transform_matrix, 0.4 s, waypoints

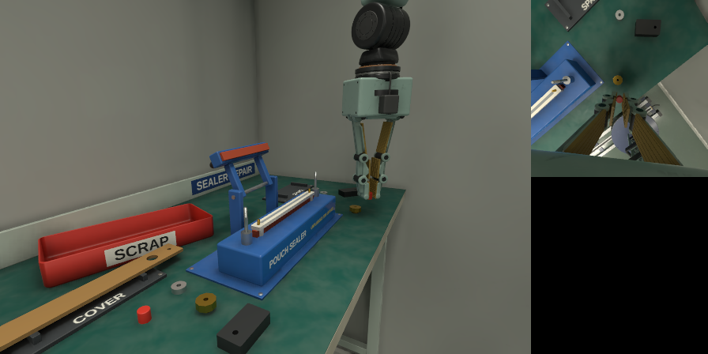R 540 -245 75, 1 0 -100, -74 -67 0, 14. Camera 404 424 257, 52 -82 -23, -85 -53 -3
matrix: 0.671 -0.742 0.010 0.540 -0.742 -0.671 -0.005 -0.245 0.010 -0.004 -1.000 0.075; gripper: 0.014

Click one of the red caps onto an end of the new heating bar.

matrix: 0.369 -0.929 0.000 0.594 -0.929 -0.369 0.000 -0.200 0.000 0.000 -1.000 0.145; gripper: 0.000
